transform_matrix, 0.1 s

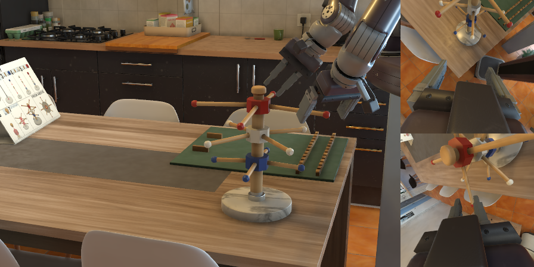R 484 -20 1122, 55 -35 -76, -62 45 -65, 30. L 452 181 1099, 5 -62 -78, -100 -8 0, 94. Base. Camera 1072 1366 1445, -26 -92 -29, -96 27 -1
right matrix: -0.567 -0.617 0.546 0.484 -0.823 0.448 -0.348 -0.020 -0.029 -0.647 -0.762 1.122; gripper: 0.030
left matrix: 0.063 -0.997 0.053 0.452 -0.782 -0.082 -0.617 0.181 0.620 -0.002 -0.785 1.099; gripper: 0.094
base: 0.000 0.000 0.000

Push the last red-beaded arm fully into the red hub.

right matrix: -0.570 -0.619 0.541 0.473 -0.822 0.449 -0.352 -0.014 -0.025 -0.644 -0.764 1.136
left matrix: 0.063 -0.997 0.053 0.453 -0.783 -0.082 -0.617 0.181 0.619 -0.003 -0.786 1.099
